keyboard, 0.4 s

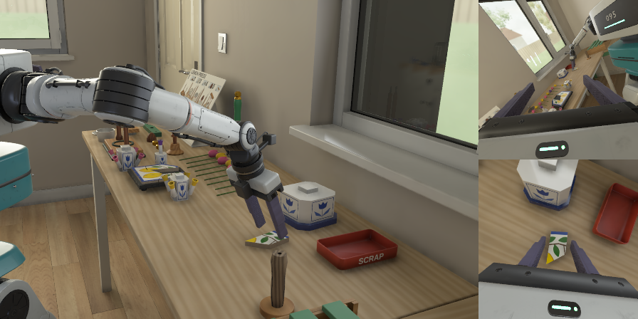R 83 480 1020, 31 92 26, 64 0 -77, 64. L -662 210 1465, 91 7 -40, -39 40 -83, 128. Base. Camera 521, 1 30 96, 100 -2 0

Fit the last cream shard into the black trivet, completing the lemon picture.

R> f14
